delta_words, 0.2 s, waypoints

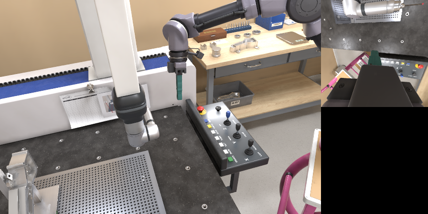R 25 530 780, -4 96 -26, -15 25 96, 0. Camera 1752, -5 59 80, 100 9 0

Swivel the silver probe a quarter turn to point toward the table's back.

R left 38 down 29 near 20 tipnear 1 ccw 4 tipleft 1
